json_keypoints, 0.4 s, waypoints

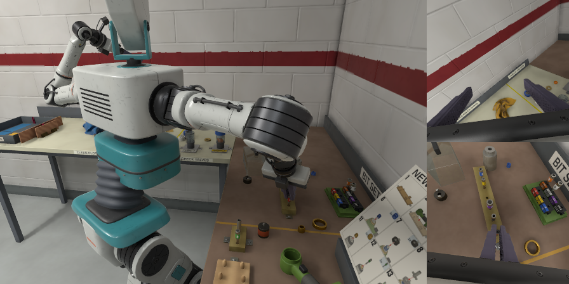R 335 -408 64, 52 8 -85, 15 -99 0, 8. L 359 482 467, 88 15 -45, 4 -97 -24, 128. Base. Camera -379 -713 564, 69 62 -38, 66 -75 -2
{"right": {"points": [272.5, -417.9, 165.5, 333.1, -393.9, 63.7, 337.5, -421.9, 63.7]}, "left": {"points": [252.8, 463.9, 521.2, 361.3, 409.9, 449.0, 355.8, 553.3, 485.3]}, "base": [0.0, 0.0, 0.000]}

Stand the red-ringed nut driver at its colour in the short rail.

{"right": {"points": [280.4, -422.3, 201.0, 341.7, -402.5, 99.3, 344.7, -422.7, 99.2]}, "base": [-0.1, 0.0, 0.000]}
